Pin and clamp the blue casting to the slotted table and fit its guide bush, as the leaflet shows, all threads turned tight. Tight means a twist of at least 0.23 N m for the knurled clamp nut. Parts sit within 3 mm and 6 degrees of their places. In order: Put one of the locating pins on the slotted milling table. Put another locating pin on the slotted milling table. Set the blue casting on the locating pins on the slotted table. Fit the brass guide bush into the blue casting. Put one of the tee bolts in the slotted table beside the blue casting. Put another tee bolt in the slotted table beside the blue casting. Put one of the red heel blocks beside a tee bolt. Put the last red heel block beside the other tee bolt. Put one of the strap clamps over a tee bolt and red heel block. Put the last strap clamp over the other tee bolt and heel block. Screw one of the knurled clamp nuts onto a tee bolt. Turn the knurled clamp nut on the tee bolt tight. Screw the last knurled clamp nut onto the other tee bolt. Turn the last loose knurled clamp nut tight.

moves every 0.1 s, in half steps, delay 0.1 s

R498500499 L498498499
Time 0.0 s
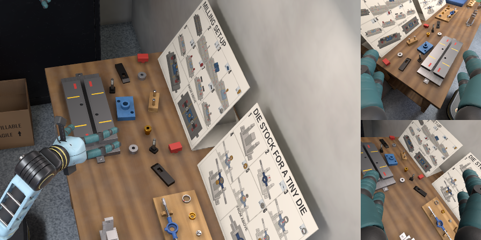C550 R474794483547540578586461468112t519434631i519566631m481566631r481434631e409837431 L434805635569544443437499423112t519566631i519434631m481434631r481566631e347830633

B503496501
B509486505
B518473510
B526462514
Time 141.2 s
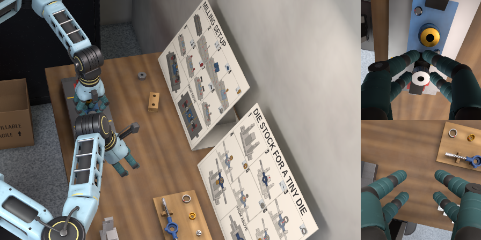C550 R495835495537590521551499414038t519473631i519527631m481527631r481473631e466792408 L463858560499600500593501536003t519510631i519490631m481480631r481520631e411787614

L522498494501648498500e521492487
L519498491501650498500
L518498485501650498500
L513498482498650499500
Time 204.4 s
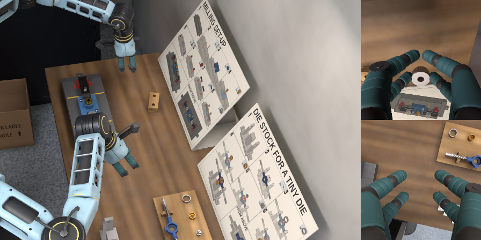C550 R495835495537590521551500414038t519473631i519527631m481527631r481473631e466792407 L486857610511599506479496598003t519509631i519491632m481480630r481520630e405788617

Re502500501 L391478408488454505500e441488521
L391484408485458517500e463490511
L392488411484460523500e473490507
L401488419487468522500
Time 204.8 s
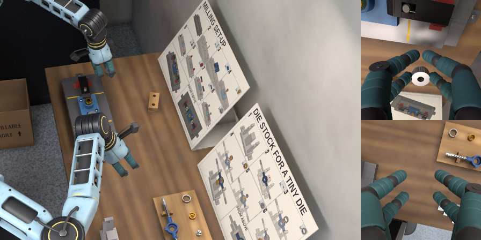C550 R495835495537590521551499414038t519473631i519527631m481527631r481473631e466792408 L468853595511599505454501589003t519509631i519491632m481480630r481520630e392786623

L415492432493476517500
L444506453496486511500
L470522476
L489522491
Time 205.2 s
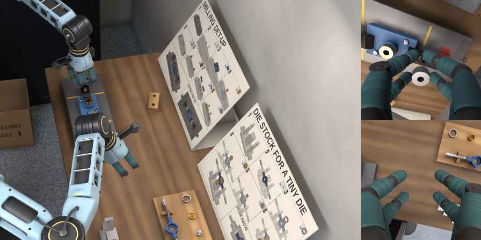C550 R495835495537590521551499414038t519473631i519527631m481527631r481473631e466792408 L453851583501600501441500581003t519509631i519491632m481480630r481520630e389786623

hold
hold
hold
hold
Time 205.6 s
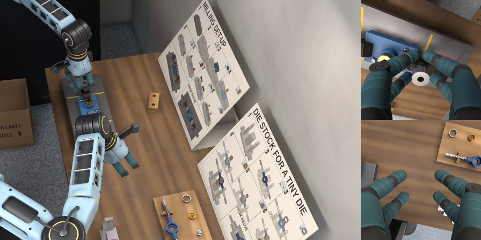C550 R495835495537590521551499414038t519473631i519527631m481527631r481473631e466792408 L452855582500600500440500580003t519509631i519491632m481480630r481520630e389787623

L498500499
L501504498501502498500
L501508498
L500512500
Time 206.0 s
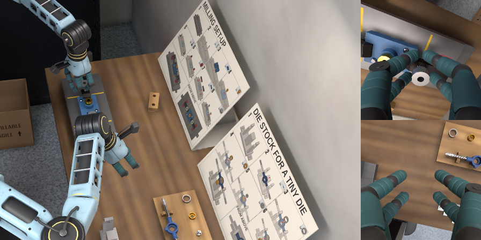C550 R495835495537590521551499414038t519473631i519527631m481527631r481473631e466792408 L452855582500600500440500580003t519509631i519491632m481480630r481520630e389787623

L498512499501500498500
L498512499
hold
hold
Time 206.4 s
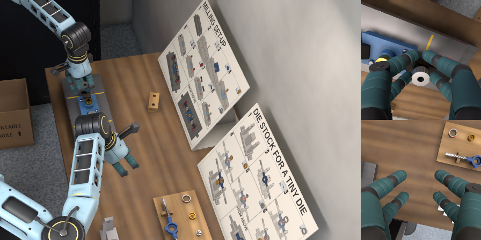C550 R495835495537590521551499414038t519473631i519527631m481527631r481473631e466792408 L452857582500600501441500580003t519509631i519491632m481480630r481520630e389787623

hold
L494500506499548502500
L492498514497598501500
L492498521499636502500
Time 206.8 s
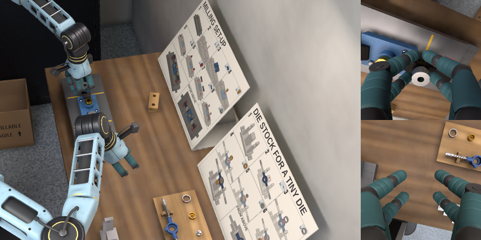C550 R495835495537590521551499414038t519473631i519527631m481527631r481473631e466792408 L452857582501600501445500584003t519509631i519491632m481480630r481520630e389788623

L496498523500646500500
L502500524500648500500e496496502
L506500522500650500500e499494502
L511498520500650500500e507494500
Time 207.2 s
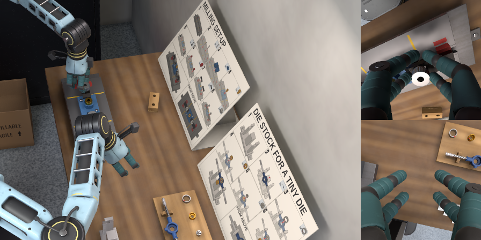C550 R495835495537590521551499414038t519473631i519527631m481527631r481473631e466792408 L451857586500600499523501597003t519509631i519491632m481480630r481520630e386788624

L516498516503650499500e511496497
L519500511503650499500e516496496
L519500507501650498500e519496495
L520500502501648498500
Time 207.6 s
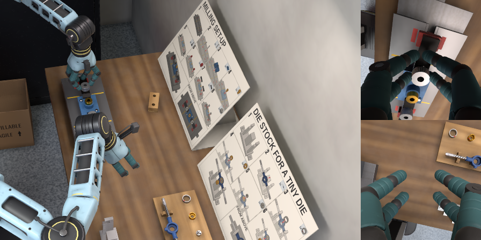C550 R495835495537590521551499414038t519473631i519527631m481527631r481473631e466792408 L454857589500600500590501544003t519509631i519491632m481480630r481520630e387787624

L521498496500648500500
L521498492501648498500
L519500488501650498500
L515500483501650498500e524496491
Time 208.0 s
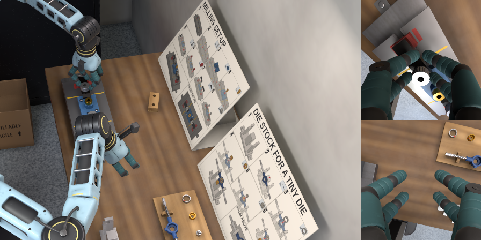C550 R495835495537590521551499414038t519473631i519527631m481527631r481473631e466792408 L458857589499600500591500459003t519509631i519491632m481480630r481520630e391787623

L509500480500650500500e526494492
L506500478500650500500e523494493
L503500476500648500500
L495500476499648497500
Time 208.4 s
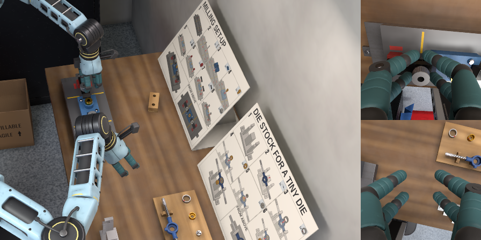C550 R495835495537590521551499414038t519473631i519527631m481527631r481473631e466792408 L460857586500600500526500403003t519509631i519491632m481480630r481520631e395786622

L491500476498648499500
L484500479500650500500
L481500482500650500500e498498499
L478500487500650500500e492492502
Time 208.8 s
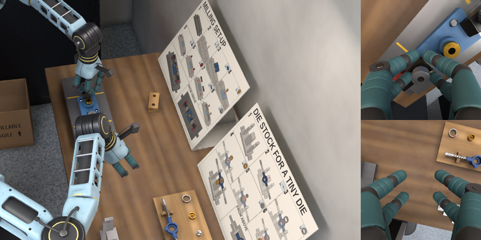C550 R495835495537590521551499414038t519473631i519527631m481527631r481473631e466792408 L460857582500600500442500418003t519509631i519491632m481480630r481520631e396786621

L476500490500648500500
L474500496500648500500
L475500499500640500500
L480500502500600500500
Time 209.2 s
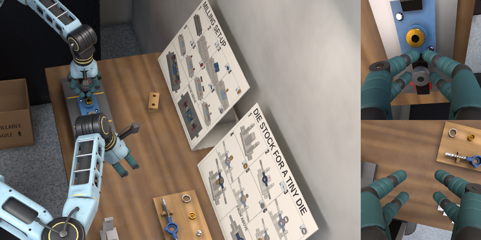C550 R495835495537590521551500414038t519473631i519527631m481527631r481473631e466792408 L456857580501600500400501493003t519509631i519491632m481480630r481520630e394786622

L490500501499554502500
L496500500
hold
hold
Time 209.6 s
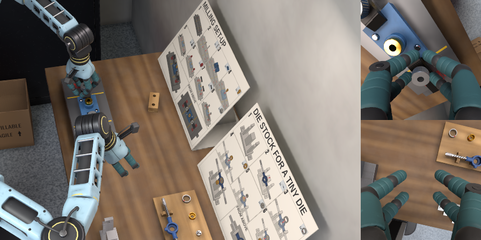C550 R495835495537590521551499414038t519473631i519527631m481527631r481473631e466792408 L454857580501600499407501536003t519509631i519491632m481480631r481520630e392786623

hold
Lm500493500r500509500
Lm500489500r500511500
Lr500510499
hold
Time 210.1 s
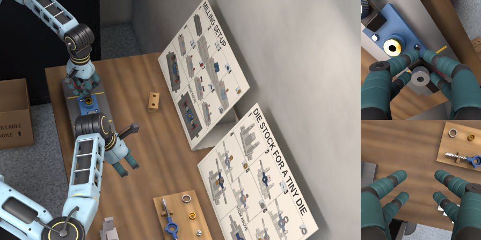C550 R495835495537590521551499414038t519473631i519527631m481527631r481473631e466792408 L454858580500600499407500536003t519509631i519491632m481476631r481524630e392786623

Lm500501500r500499500
Lm500504501r500497501
Lr500496501
hold
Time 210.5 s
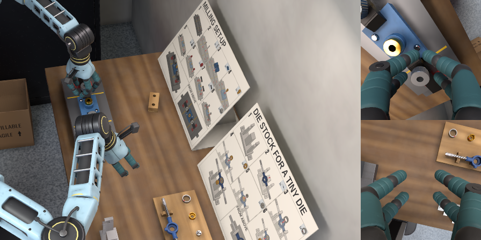C550 R495835495537590521551499414038t519473631i519527631m481527631r481473631e466792408 L454858580500600499407500536003t519509631i519491632m481472631r481528630e392786623

hold
Lm500501500
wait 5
L500500500
hold
hold
hold
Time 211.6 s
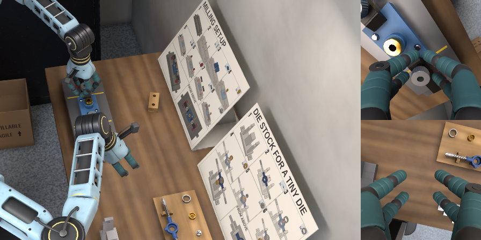C550 R495835495537590521551499414038t519473631i519527631m481527631r481473631e466792408 L454858580500600499407500536003t519509631i519491632m481474631r481525631e392786623

L504498498501452498500
L513496498503402499500e516498496
L519496499502364501500e523494493
L521496503500354500500
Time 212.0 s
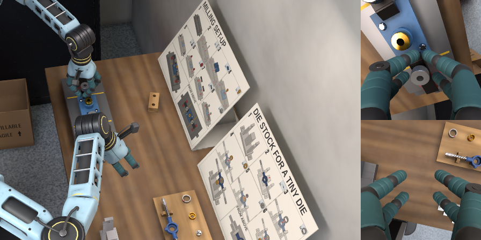C550 R495835495537590521551499414038t519473631i519527631m481527631r481473631e466792408 L456857580500600500400500504003t519509631i519491632m481474631r481525631e393786622

L519498507500352500500
L516498512501352498500
L513498517500350500500
L509498519501350498500e500502500
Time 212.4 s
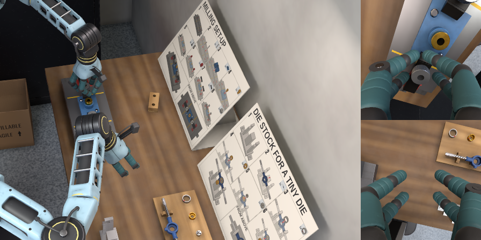C550 R495835495537590521551499414038t519473631i519527631m481527631r481473631e466792408 L459857582500600500433500426003t519509631i519491632m481474631r481525631e396786621

L504498521500350500500e497500501
L500500521501352498500e492496502
L494500522500352500500
L490500522501352498500
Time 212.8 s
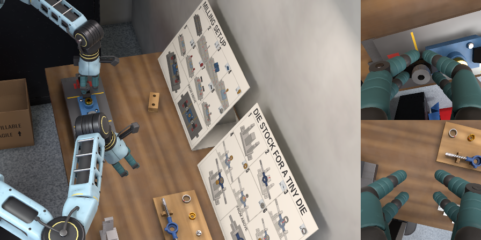C550 R495835495537590521551499414038t519473631i519527631m481527631r481473631e466792408 L460857586500600500525500403003t519509631i519491632m481474631r481525631e394786622

L486498520500352500500
L482498515500352500500
L480498511500350500500e479502504
L477500507500350500500e479500504
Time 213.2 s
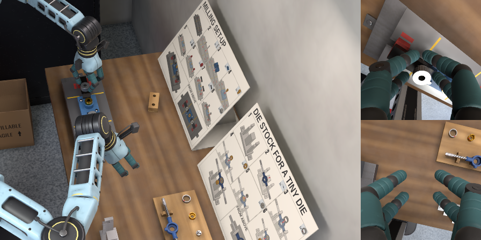C550 R495835495537590521551499414038t519473631i519527631m481527631r481473631e466792408 L458857589500600499585500448003t519509631i519491632m481474631r481525631e391787623

L476498502500350500500e484498504
L474500496500352500500e484500504
L476498490499352502500e489502503
L479500485499352502500e493504500
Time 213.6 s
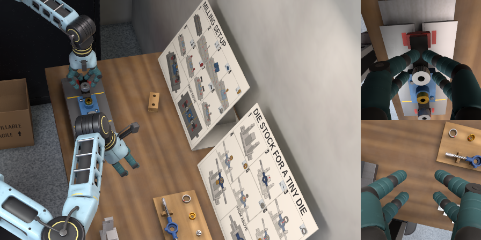C550 R495835495537590521551499414038t519473631i519527631m481527631r481473631e466792408 L454857589501600500595499533003t519509631i519491632m481474631r481525631e387787624

L482498483499350502500e497502501
L486500480500350500500e503502499
L490498478500350500500e507500500
L494498475500352500500e513500498
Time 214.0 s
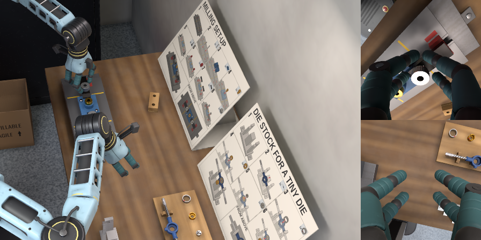C550 R495835495537590521551499414038t519473631i519527631m481527631r481473631e466792408 L451857586501600500524500597003t519509631i519491632m481474631r481525631e386787624

L501498475499352502500e518500497
L504500477499360502500e519500495
L505500484498400499500
L501500491500446500500
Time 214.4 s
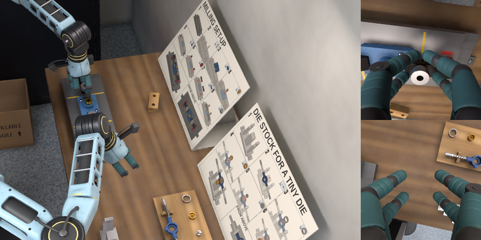C550 R495835495537590521551499414038t519473631i519527631m481527631r481473631e466792408 L452857583500600500453500588003t519509631i519491632m481474631r481525631e388787623

hold
L498498499500496500500
L498498499
hold
Lm500509501r500493502
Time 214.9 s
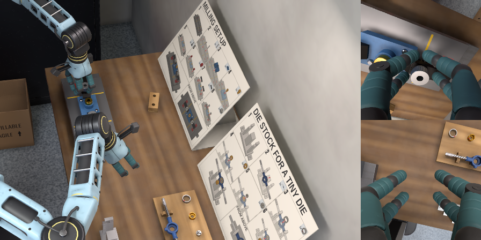C550 R495835495537590521551499414038t519473631i519527631m481527631r481473631e466792408 L452857582500600500440500580003t519509631i519491632m481474631r481525631e389787623

Lm500517495r500483495
Lm500517495r500483495
Lm500517494r500483494
Lm500517494r500483494
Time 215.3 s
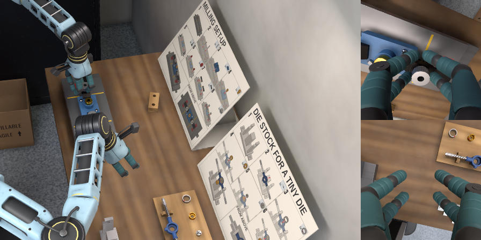C550 R495835495537590521551499414038t519473631i519527631m481527631r481473631e466792408 L452857582500600500441500580003t519509631i519491632m481480631r481520631e389787623

hold
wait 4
L494498506500548500500
L492498514500598500500
L492498521500634500500
